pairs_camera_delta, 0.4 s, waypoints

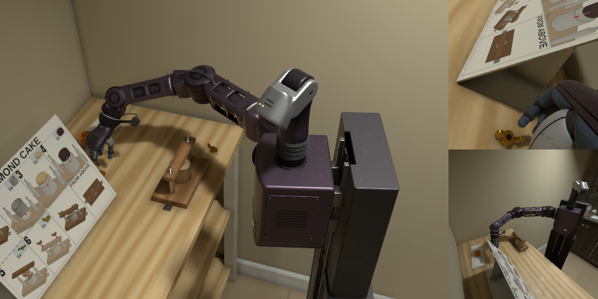R -366 31 1646, 1 74 67, -69 49 -54, 18, tips 13 18 104, 13 60 106, 5 36 63, -8 34 56, -17 33 50. Base. Camera 2042, -1 -74 -67

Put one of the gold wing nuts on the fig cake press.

position x=-20 y=+40 z=+25 rotation rx=+0.1 ry=+0.0 rz=+0.0 grip=+1 thumb thumb_x=+0 thumb_y=+0 thumb_z=+0 index index_x=-1 index_y=+0 index_z=-1 middle middle_x=+0 middle_y=+0 middle_z=+0 little little_x=+0 little_y=+1 little_z=+0 | base forward=+0 left=+0 turn_left=+0.0
